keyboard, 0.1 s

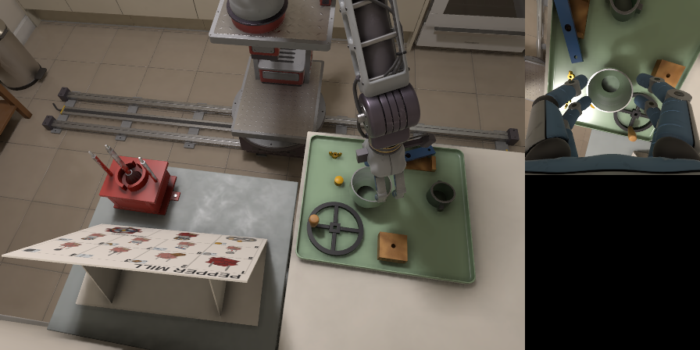R 213 717 363, 18 98 2, 13 0 -99, 69, tips 19 -43 147, 18 42 147, -18 42 147, -18 -42 147. Base. Camera 832, -6 88 46, 100 7 0

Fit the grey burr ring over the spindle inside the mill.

> d23 f7 s1 e3
